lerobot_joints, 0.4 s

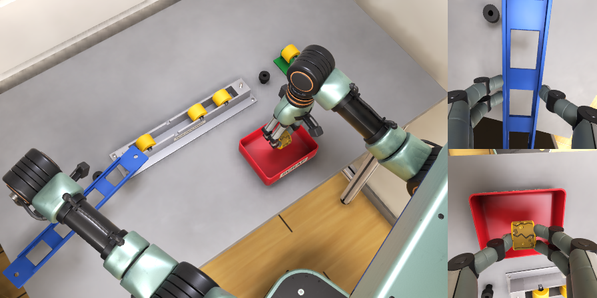R joints -4 0 115 7 -109 -69, 391 -214 91, 3 11 -99, 32 94 11, 23, tips 0 -18 144, 12 21 146, -12 21 146. L joints 40 -2 58 2 -98 -2, 619 210 115, 0 -5 -100, -100 5 0, 41, tips 0 28 144, 12 -30 146, -12 -30 146. Torso joints 861. Base. Camera 205 308 1127, 24 -36 -90, -80 -60 3
{"right_j1.pos": -4.2, "right_j2.pos": 0.4, "right_j3.pos": 115.4, "right_j4.pos": 7.0, "right_j5.pos": -109.1, "right_j6.pos": -68.9, "right_grip.pos": 18, "right_thumb_x.pos": 0.0, "right_thumb_y.pos": -18.5, "right_thumb_z.pos": 143.6, "right_index_x.pos": 11.5, "right_index_y.pos": 21.4, "right_index_z.pos": 146.2, "right_middle_x.pos": -11.5, "right_middle_y.pos": 21.5, "right_middle_z.pos": 146.1, "left_j1.pos": 40.2, "left_j2.pos": -1.6, "left_j3.pos": 57.9, "left_j4.pos": 1.9, "left_j5.pos": -98.0, "left_j6.pos": -1.7, "left_grip.pos": 32, "left_thumb_x.pos": 0.0, "left_thumb_y.pos": 28.4, "left_thumb_z.pos": 144.2, "left_index_x.pos": 11.5, "left_index_y.pos": -29.6, "left_index_z.pos": 146.3, "left_middle_x.pos": -11.5, "left_middle_y.pos": -29.7, "left_middle_z.pos": 145.9, "t1.pos": 861.3, "forward.pos": 0.0, "left.pos": 0.0, "turn_left.pos": 0.0}

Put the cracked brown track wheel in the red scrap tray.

{"right_j1.pos": -4.4, "right_j2.pos": 0.3, "right_j3.pos": 114.5, "right_j4.pos": 6.9, "right_j5.pos": -108.2, "right_j6.pos": -69.0, "right_grip.pos": 7, "right_thumb_x.pos": 0.0, "right_thumb_y.pos": 18.5, "right_thumb_z.pos": 120.6, "right_index_x.pos": 11.5, "right_index_y.pos": -13.6, "right_index_z.pos": 128.2, "right_middle_x.pos": -11.5, "right_middle_y.pos": -13.5, "right_middle_z.pos": 128.1, "left_j1.pos": 40.0, "left_j2.pos": -1.6, "left_j3.pos": 58.4, "left_j4.pos": 1.9, "left_j5.pos": -98.2, "left_j6.pos": -1.7, "left_grip.pos": 21, "left_thumb_x.pos": 0.0, "left_thumb_y.pos": -10.7, "left_thumb_z.pos": 125.2, "left_index_x.pos": 11.5, "left_index_y.pos": 5.3, "left_index_z.pos": 132.3, "left_middle_x.pos": -11.5, "left_middle_y.pos": 5.5, "left_middle_z.pos": 132.2, "t1.pos": 861.4, "forward.pos": -0.1, "left.pos": 0.0, "turn_left.pos": 0.0}
